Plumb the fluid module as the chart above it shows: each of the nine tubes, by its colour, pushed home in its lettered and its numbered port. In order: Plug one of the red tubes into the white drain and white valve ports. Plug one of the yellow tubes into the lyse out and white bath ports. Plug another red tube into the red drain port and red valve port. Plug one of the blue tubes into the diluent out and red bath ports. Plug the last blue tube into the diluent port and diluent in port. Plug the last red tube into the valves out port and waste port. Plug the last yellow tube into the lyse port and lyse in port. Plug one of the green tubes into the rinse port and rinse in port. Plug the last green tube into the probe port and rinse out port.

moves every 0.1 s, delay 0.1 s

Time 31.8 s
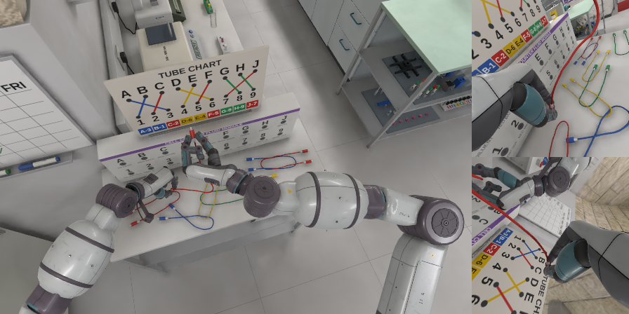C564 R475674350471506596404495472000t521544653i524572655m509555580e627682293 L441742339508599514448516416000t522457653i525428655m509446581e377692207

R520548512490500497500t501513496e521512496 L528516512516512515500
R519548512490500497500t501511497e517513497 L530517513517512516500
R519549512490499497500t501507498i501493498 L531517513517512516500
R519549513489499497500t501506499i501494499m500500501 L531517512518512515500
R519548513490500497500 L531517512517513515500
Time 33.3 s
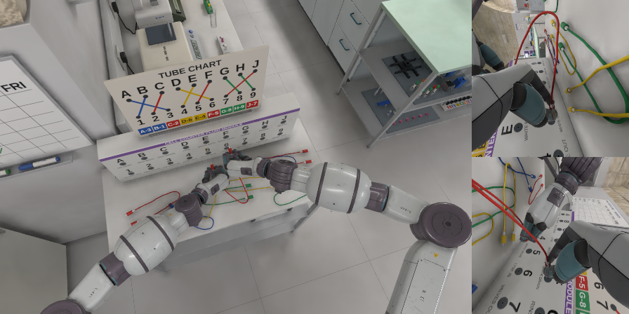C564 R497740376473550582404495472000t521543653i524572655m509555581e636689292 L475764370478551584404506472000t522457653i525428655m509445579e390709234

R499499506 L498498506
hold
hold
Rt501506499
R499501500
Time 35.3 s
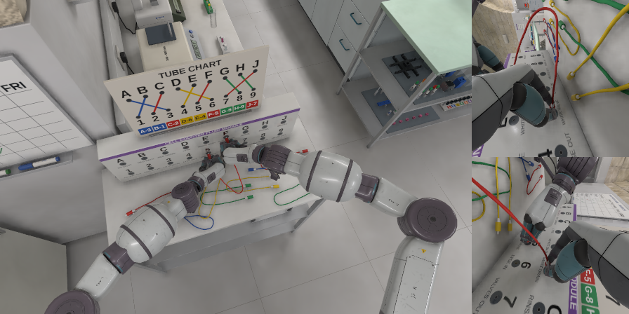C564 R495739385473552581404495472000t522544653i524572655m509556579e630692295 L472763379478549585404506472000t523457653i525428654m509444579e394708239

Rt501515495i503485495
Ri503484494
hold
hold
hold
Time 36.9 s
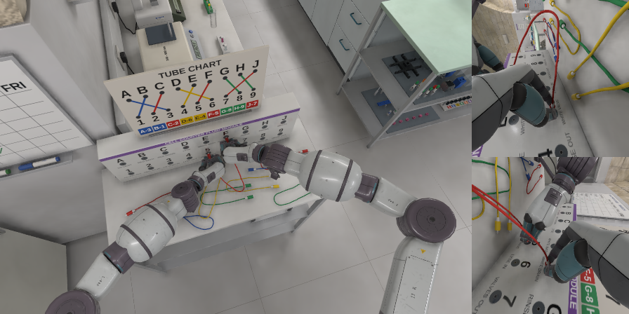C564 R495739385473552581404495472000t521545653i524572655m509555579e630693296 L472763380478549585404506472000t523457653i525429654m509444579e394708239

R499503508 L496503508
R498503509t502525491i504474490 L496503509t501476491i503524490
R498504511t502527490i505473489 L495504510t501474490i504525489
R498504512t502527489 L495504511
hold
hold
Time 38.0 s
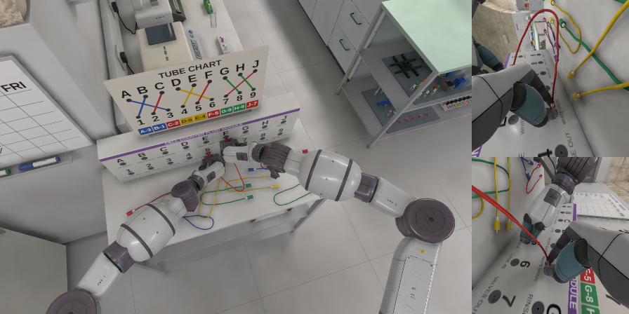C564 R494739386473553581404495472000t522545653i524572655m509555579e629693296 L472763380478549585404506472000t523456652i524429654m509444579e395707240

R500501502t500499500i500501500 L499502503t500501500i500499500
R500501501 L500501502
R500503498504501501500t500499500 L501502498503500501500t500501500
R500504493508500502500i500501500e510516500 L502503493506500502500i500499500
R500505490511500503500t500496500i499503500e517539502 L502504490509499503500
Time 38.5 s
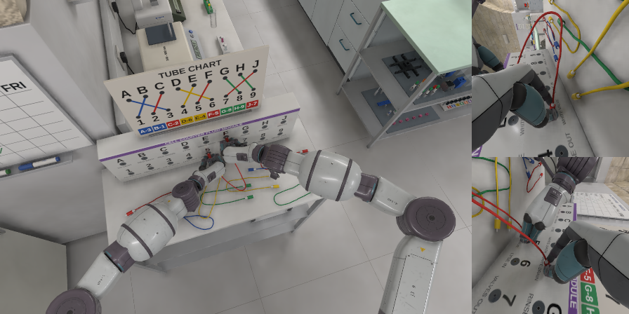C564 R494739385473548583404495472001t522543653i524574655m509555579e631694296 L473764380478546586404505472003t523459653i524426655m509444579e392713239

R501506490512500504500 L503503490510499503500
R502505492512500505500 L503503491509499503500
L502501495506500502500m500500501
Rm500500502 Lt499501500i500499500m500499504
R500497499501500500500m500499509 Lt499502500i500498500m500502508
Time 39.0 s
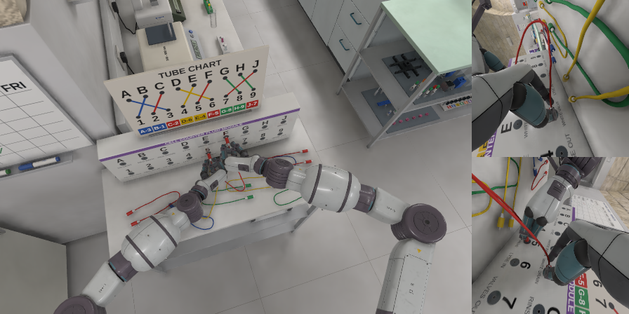C564 R495740382471534589404495471006t522540653i523577655m509555579e638713296 L473764376475534590404505472004t523459653i524426655m509444580e389728235

Rm500499507 Lt498502500m500502510
Rm500497507 Lm500501506
Rm500498505 Li499499500m500499504
R500501501t500501501i501496500m499501506 L500500500t500499500i500501500m500500504
R500501501t500503501i501493500 L499500499t500497501i500503501
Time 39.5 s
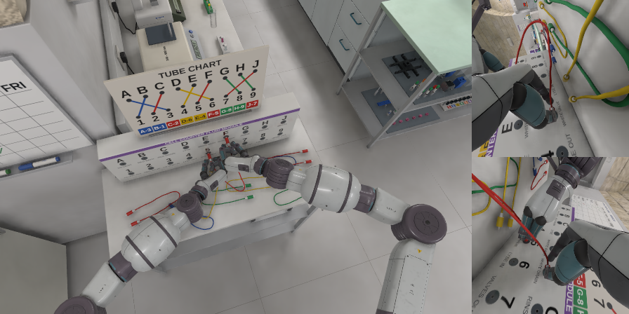C564 R495741382472534590404495472004t522540653i523577655m509552589e638714296 L473764376475534591404505472006t522460653i524424655m509445590e389728235

R501502501t500504500 L499500498
Rt500506500i501493500 Lt500496500i501505500
Rt500506500i501493500 Lt500495500i501507500
Ri500496500 Lt500495500i501507500
R500500501t500504499i501494498 L500500501t500496500i501507500
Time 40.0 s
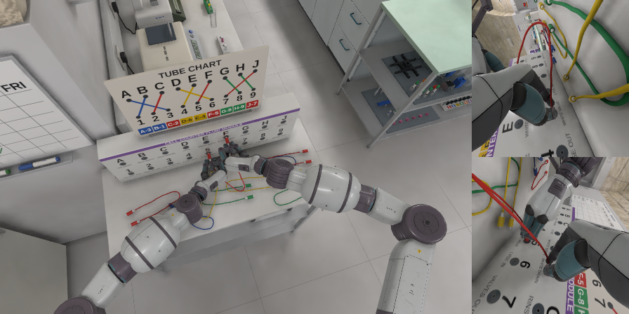C564 R496741382471534590404495471000t522545654i525568656m508555592e638714296 L473764376475534591404505472000t522455653i525430656m509446592e389728234

R499500503t500509497i501489497m501500498 L499500502t499499500i500504499
R499500504t501513496i503485495m501500496 L498500504t500494498i501509497m500500499
R499499506 L496500506t501488496i502512496m500500496
R498499508i502486495m500500496 L495500508t501484496i502513496
R498500510m500500496 L494500510i502512496m500500496
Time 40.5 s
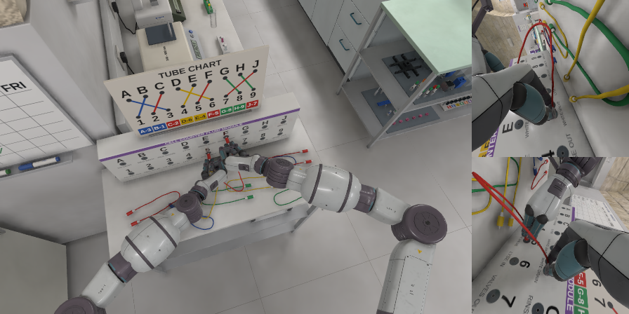C564 R495740383471534589404495471000t522545654i526566656m509555588e637713296 L473764376475534591404505472000t522457654i526437655m509446589e389727235

R497501512m500500496 L494501511m500500496
L494502511m500500496
Rt500512496i502488496m500500496
Rt500509497i502491497 Lm500500496
hold
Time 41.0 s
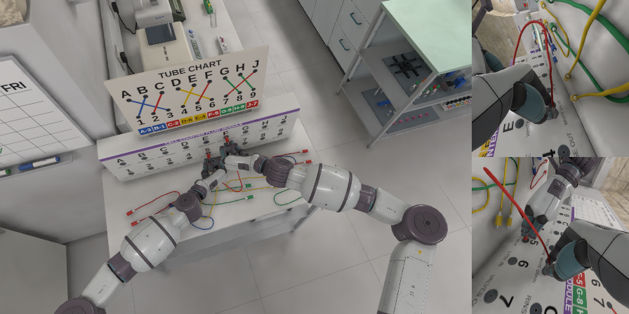C564 R495740383471534589404495471000t522545654i525566655m509555583e637712296 L473763376476535591404505472000t521457655i526437655m509446584e389727235

Rm500500501 Lm500500496
hold
L495503511m500499497
R498504513t499509498m500500502 L495503513
R497504515 L495503515
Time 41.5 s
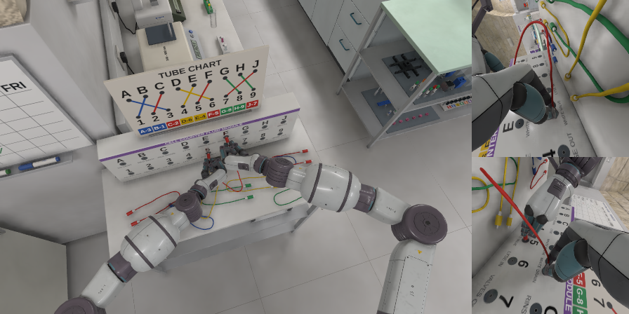C564 R495740383471534589404495471000t523544654i526566655m509555583e637712296 L473763377476535591404505472000t521457655i526437655m509445579e389727235

R497505516 L494503516
R497506517 L493505517
R497507519 L492506518
R497507517 L492506516t501485496i501510497
R498507517 Lt501488497i501507498m500500502
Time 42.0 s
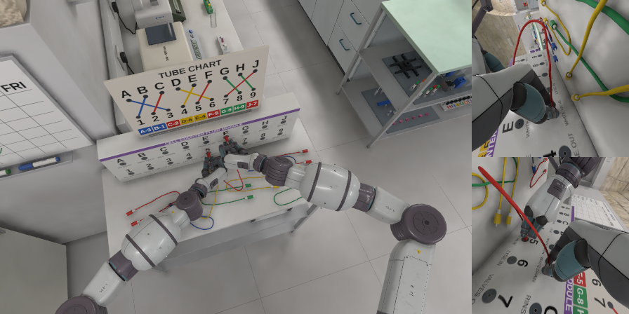C564 R495740384471534589404495471000t523545654i526566655m509555584e635712297 L473763378475535591404505472000t521456655i526436655m509445578e390727236

Lm500501504
hold
Li501508497m500500503
R498507516
R497506515 L491506514
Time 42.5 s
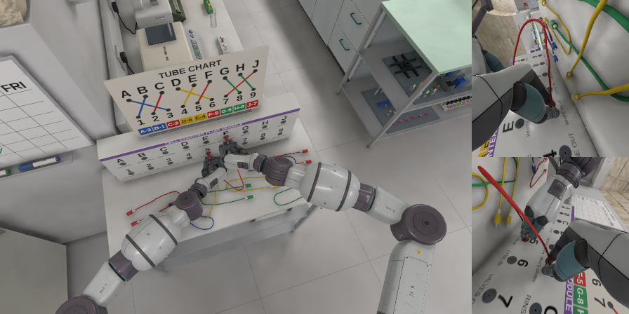C564 R495740384471534589404495471000t523545654i526566655m509555584e635712297 L473763378475534591404505472000t522455654i526434655m509445583e390727237

R497505514 L491505513
R499505515 L493505513m500500501
R501506515 L495506514
R500508515 L494508514
R498509515 L493509513
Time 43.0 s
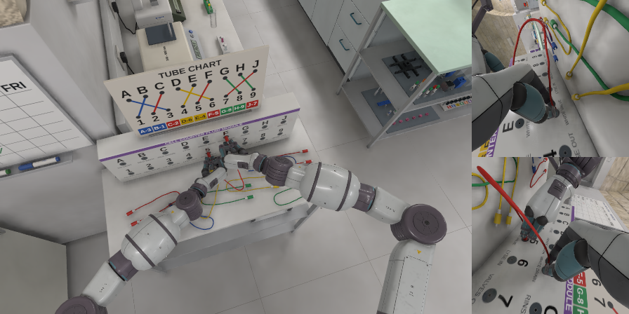C564 R495740384471534589404495471000t523545654i526567656m509555584e636712297 L473763378475534591404505472000t522454654i526434655m509445584e390727236

R498508515 L492508513
R498507515 L492507513
L493506513
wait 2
R498503510t499508498i500492498 L496504509i501510497m500501501
R499501505t499503498i500497499m500500503 L498501505t500496498i500504499m500501503e500497500
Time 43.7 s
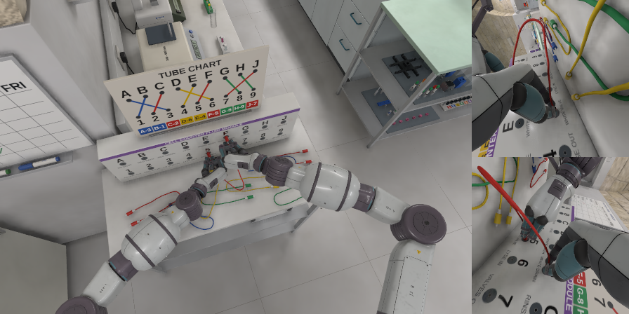C564 R495740384471534590404495471000t523545654i526567655m509555584e636712297 L473763378475534591404505472000t522454654i525433656m509445584e390727236

R499500502t499497499i499506499m500500506 L500500502t500503499i499494500m500501506e500497500
R501497498t499494499i498511499m500500507 L500497498t500507499i498486500m500500507e498496497
R503485490t499494500i498512499m500500506 L501485491t500507499i498487499m500500506e496487495
R504472482t499495500 L502470482i499492499e493475491
R504469473498500500500t500498500i500503500 L499460472499500499500t500502500i500499499
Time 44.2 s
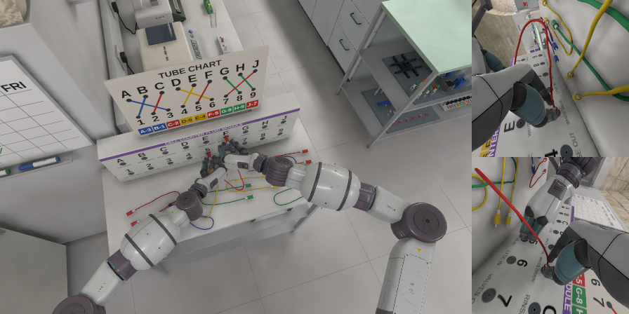C564 R495736382472534590404495472007t522539653i524577654m509554593e638709295 L473759376475534591404505472007t522461653i523422655m509446593e388722234

R502474470497500499500 L492456467497500499500i500501500
R497486471495500498500 L480460466494500498500
R491496474493500497500e497481498 L472464468492501498500
R488501477492500497500 L467466472491501497500e487448460
R487500480492500498500 L467465475492500497500e490457462
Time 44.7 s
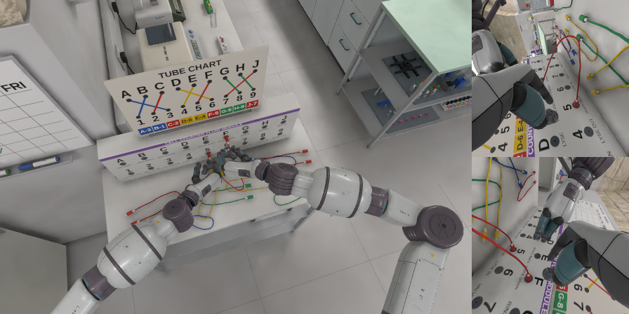C564 R495728369472541587404495472008t522538653i524579654m509555593e640702293 L467741361476540588404505472008t522462653i523422655m509446593e382703221

R490501484493500498500 L471471479493500498500e492470468
R492500488495499498500 L478476484494500499500e494480475
R496500494 L488487492496500499500
L495496498
hold
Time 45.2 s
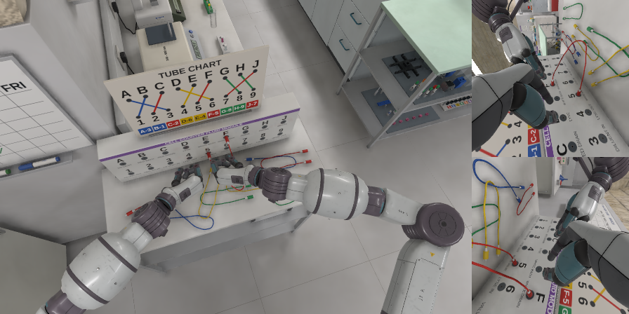C564 R490728361473550583404495472009t522538653i524579654m509555593e637697293 L455728351478550584404506472008t522462653i523422655m509446593e378689207

hold
R506505495500502500500 L503509500500505500500
R512510490500504500500 L506518499500510500500e500503502
R516514488500506501500 L507522500500512500500e498514505
R515514488500506501500 L507523502500512500500
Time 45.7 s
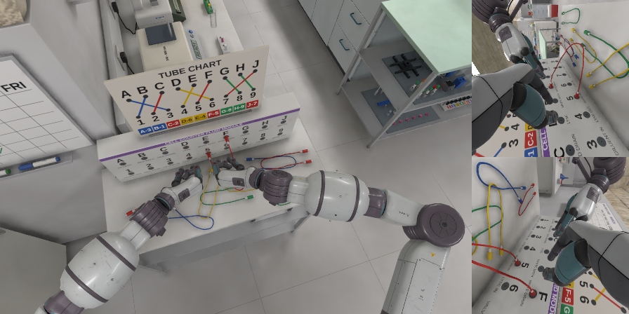C564 R492730359475550583404495474009t522538653i524579654m509555593e639699293 L456732351484550585403505478008t522462653i523422655m509446593e378689207

R516515488500506500500 L507524502500513500500
R516515487500506500500 L507526501500514500500
R517515486500506500500 L507525501500514500500
R519516485500506500500 L509527502501516500500e500552511
R522519483500507500500 L511531503501517500500
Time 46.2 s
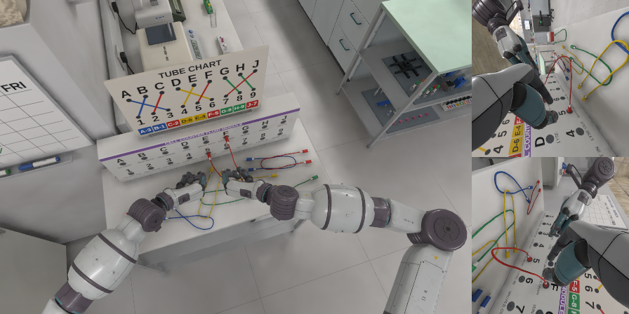C564 R501738353484550585401494484009t522538653i524579654m509555593e646708291 L460744352503551586400505501008t522462653i523422655m509446593e375711211

R523520483500508500500e514512492 L511535505501518499500
R519517485500507500500 L512540513500516499500
R514512490500505499500 L512541521500512500500e518537528
R508507494499503499500 L511534524501507500500e518523526
R505504498499502500500 L509526520e514515519
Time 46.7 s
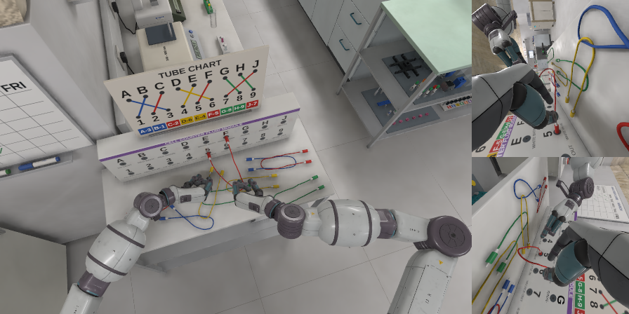C564 R511746345494550587400495496009t522538653i524579654m509555593e653714287 L468764358528550582405506529008t522462653i523422655m509446593e382737223

R501501499500501500500 L505514512e508509510
R500500499
hold
hold
L503507510
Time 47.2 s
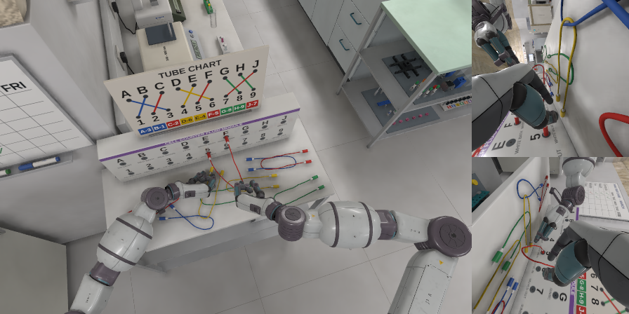C564 R512747344495550587400495497009t522538653i524579654m509555593e653714287 L470769362529549582405506530008t522462653i523422655m509446593e384739226

L505514520500499500500
L506520520
L503519513
L501512505500499500500
hold
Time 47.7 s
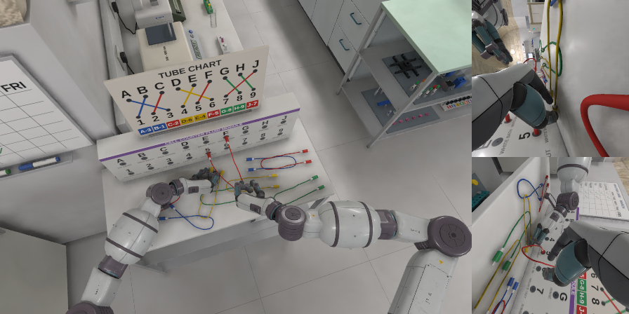C564 R512747345495550586400495498009t522538653i524579654m509555593e653714287 L472777369528550582405506530007t520462653i523422655m509446593e389745232

hold
hold
Lt502499500
Lt502496500i501504500
hold
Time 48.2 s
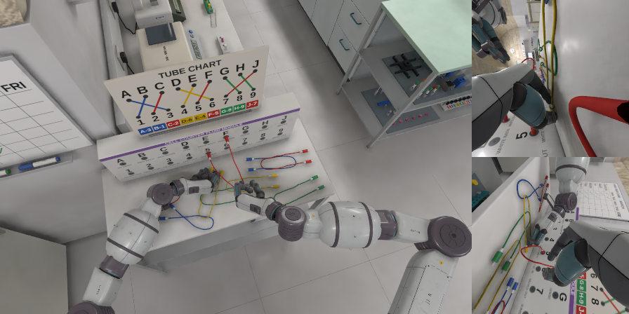C564 R512747344495550587400495497009t522538653i524579654m509555593e653714287 L472777369528550582404506529007t520462653i523422655m509446593e389745231

Lt501495500i500505500
Lt501496500i500505500
Lt501496500i501506500
Lt501499500i501504500
Lt501496499i501507498m500500499
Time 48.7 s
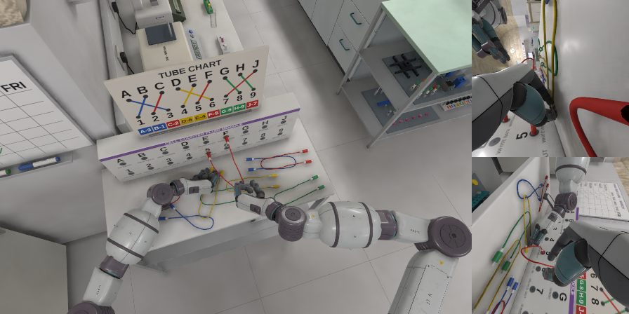C564 R512747344495550587400495497009t522538653i524579654m509555593e653714287 L472777369528550582404506529001t521457653i524426656m509446593e389745231

Lt502490497i502512496m500500496
Lt502487496i503515495
Lm500500496
Lm500500496
Lm500500496
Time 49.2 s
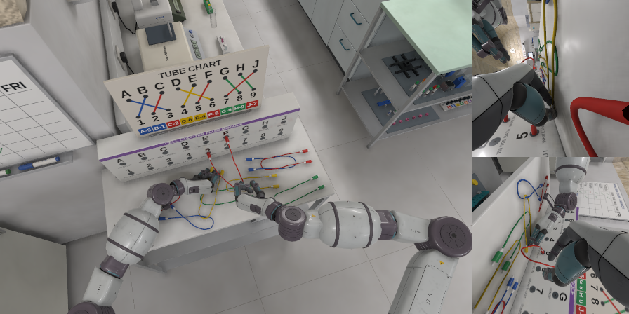C564 R512747344495550587400495498009t522538653i524579654m509555593e653714287 L472776369528549582405506529000t521456653i524427655m509446589e389745231

Lm500500496
hold
Rt500497500i499502500 L499501500m500500496
Rt500494500i499506500 L497492493e494490495
L494480483m500500496e487481488
